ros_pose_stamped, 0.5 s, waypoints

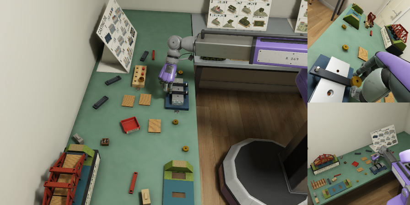R 725 -83 79, -1 0 -100, 26 96 -1, 17, tips 14 32 121, 24 64 123, 6 63 122, -8 30 74, -17 31 65. Base. Camera 758 807 975, 3 -66 -75, -100 -7 2
pose: {position: {x: 0.7247, y: -0.0827, z: 0.0789}, orientation: {x: -0.133, y: -0.991, z: 0.002, w: 0.005}}
gripper: {position: 0.0166}
thumb: {thumb_x: 0.0139, thumb_y: 0.0318, thumb_z: 0.1213}
index: {index_x: 0.0240, index_y: 0.0640, index_z: 0.1230}
middle: {middle_x: 0.0056, middle_y: 0.0629, middle_z: 0.1218}
ring: {ring_x: -0.0083, ring_y: 0.0303, ring_z: 0.0736}
little: {little_x: -0.0170, little_y: 0.0307, little_z: 0.0652}
base: {forward: 0.0000, left: 0.0000, turn_left: 0.000}

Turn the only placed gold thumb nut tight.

pose: {position: {x: 0.7232, y: -0.0818, z: 0.0799}, orientation: {x: -0.645, y: -0.764, z: 0.002, w: 0.003}}
gripper: {position: 0.0016}
thumb: {thumb_x: 0.0179, thumb_y: 0.0509, thumb_z: 0.1138}
index: {index_x: 0.0216, index_y: 0.0514, index_z: 0.1201}
middle: {middle_x: 0.0054, middle_y: 0.0548, middle_z: 0.1184}
ring: {ring_x: -0.0081, ring_y: 0.0285, ring_z: 0.0668}
little: {little_x: -0.0159, little_y: 0.0303, little_z: 0.0602}
base: {forward: -0.0002, left: 0.0000, turn_left: 0.000}
